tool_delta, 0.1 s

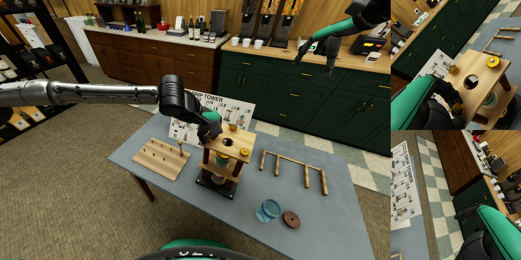R 370 180 455, 12 99 3, -32 1 95, 95, tips 15 -9 124, 24 102 126, 6 102 126, -10 40 66, -21 39 60. L 41 346 300, 0 100 0, -74 0 -67, 18, tips 16 -31 124, 23 -64 125, 6 -63 124, -10 -40 63, -21 -40 56. Base. Head 0 43. Camera 1389, 0 72 70, 100 0 0

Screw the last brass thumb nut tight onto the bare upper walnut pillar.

R499500500500500500501t500500500i500500499m500500500r500501499l500500500 L500499499500500518485t503464483i497520493m500515493r500500498l500499498 B500500500 E499500
